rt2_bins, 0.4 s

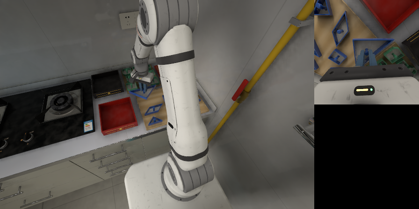R 542 20 92, 0 0 -100, 64 76 0, 12. Base. Camera -7 126 688, 57 -19 -80, -32 -95 0

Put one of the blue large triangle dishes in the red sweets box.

0 120 201 130 128 128 128 237 128 128 128
